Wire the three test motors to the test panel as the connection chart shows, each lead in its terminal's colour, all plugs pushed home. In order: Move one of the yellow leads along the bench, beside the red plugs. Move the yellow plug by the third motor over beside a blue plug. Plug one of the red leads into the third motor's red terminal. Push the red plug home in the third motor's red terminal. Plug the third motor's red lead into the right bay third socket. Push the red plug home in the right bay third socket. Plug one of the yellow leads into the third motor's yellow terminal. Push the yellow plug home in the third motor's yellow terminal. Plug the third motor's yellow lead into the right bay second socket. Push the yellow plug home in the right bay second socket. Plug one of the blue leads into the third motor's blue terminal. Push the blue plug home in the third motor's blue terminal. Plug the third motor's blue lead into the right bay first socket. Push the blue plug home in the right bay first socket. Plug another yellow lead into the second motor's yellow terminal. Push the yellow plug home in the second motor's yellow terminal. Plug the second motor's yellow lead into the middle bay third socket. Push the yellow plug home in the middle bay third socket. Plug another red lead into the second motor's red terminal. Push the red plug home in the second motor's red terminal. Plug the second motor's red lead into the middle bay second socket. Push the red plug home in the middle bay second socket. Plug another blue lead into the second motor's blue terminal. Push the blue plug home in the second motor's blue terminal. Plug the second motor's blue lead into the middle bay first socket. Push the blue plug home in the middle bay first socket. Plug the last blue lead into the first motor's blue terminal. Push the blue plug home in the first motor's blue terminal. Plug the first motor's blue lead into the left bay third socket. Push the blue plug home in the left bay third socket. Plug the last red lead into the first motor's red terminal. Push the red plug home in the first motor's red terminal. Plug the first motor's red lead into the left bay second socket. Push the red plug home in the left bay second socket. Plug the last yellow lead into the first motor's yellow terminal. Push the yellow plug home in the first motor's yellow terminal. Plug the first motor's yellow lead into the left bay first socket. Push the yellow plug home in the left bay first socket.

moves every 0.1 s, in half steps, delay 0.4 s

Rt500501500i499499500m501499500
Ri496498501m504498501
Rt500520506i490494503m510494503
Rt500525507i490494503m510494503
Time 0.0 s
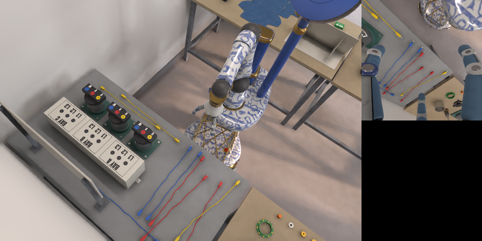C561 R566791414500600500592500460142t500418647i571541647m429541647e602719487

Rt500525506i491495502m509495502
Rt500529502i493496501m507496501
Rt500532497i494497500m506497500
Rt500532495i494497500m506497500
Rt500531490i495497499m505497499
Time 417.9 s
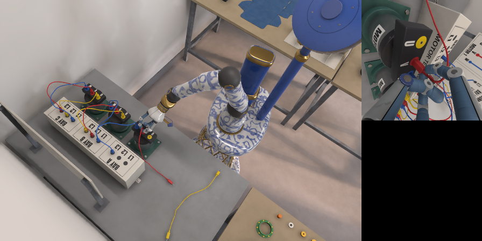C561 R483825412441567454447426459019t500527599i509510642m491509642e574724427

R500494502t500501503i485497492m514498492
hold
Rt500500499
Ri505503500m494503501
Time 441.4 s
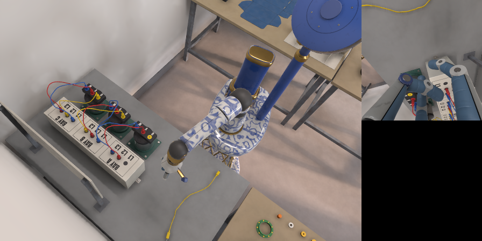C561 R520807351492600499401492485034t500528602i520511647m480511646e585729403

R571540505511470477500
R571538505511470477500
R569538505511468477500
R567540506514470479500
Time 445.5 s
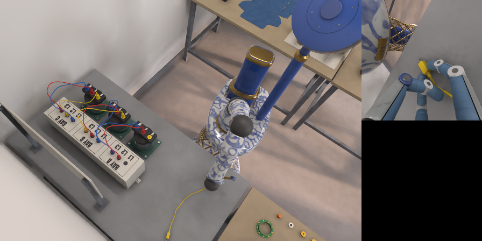C561 R588863370531583547455556430025t500528602i514508646m485508646e588744381

Rt500500498
hold
hold
R497476497498500502500
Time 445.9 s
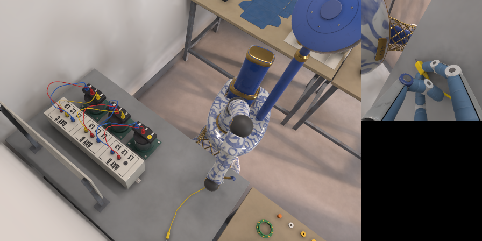C561 R588863370531583547455556430019t500528602i512502643m488503642e588744381

R493450495495502503500
R483432506491508506500
R468426522489514507500
R455426539488522509500
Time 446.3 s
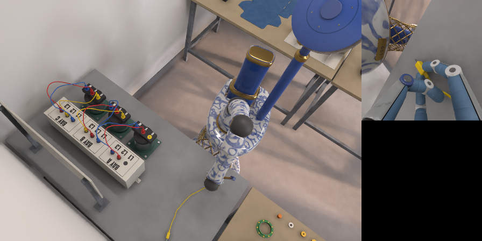C561 R588863369531583547455556430019t500528600i512502643m488503642e588744381

R448426551486528511500
R441428556487530513500
R437432557487528515500
R430438555486524520500
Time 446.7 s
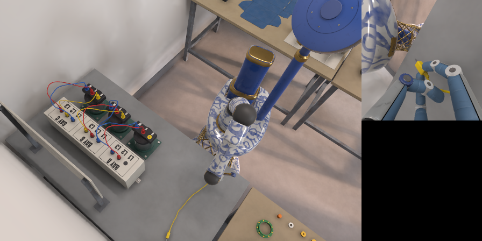C561 R584850371529587540449550430019t500528600i512502643m488503642e590734392

R425444550482518522500
R418456545481512525500
R410466539480506529500
R405472536480502531500
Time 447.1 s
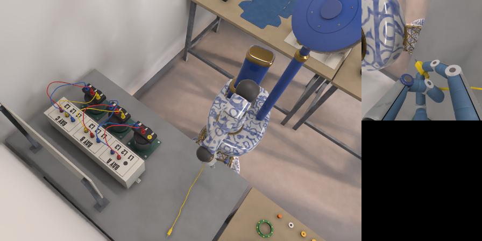C561 R570834383527594522429535438019t500528600i512502643m488503642e593721419

R405476534480500531500
R405478534480502531500
R404476536480504531500
R402476538480506531500
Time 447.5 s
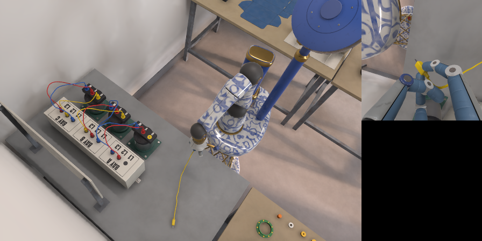C561 R554826390513599508421515441019t500528600i512502643m488503642e596718431

R402476538480508531500
R404478540482512531500
R405480542483514533500
R407484541485514532500
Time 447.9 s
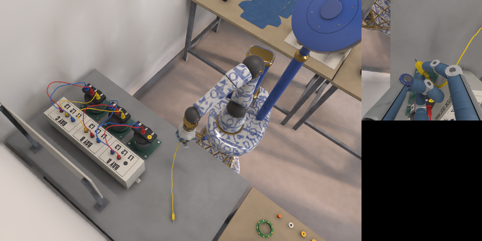C561 R534821397492599493419489442019t500528600i512502643m488503642e599718439

R411488534484514530500
R420496516488514527500
R429504495491510525500
R446512477494506518500
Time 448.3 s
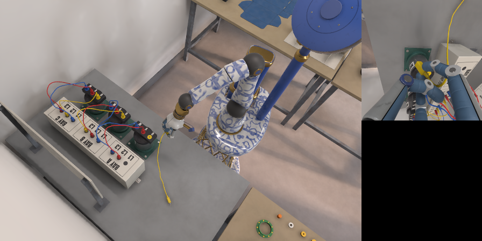C561 R511816407467592480420462454019t500528600i512502643m488504642e599718441

R463514471496502511500
R481508480
R493502489
hold
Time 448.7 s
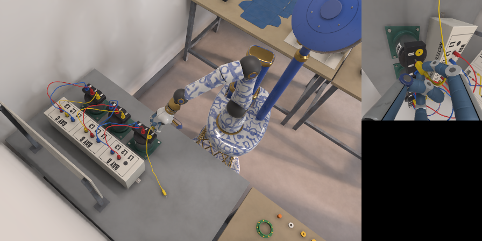C561 R496815409452584476424446463019t500528600i513502643m488504642e594718437

hold
hold
hold
R507516503496500501500
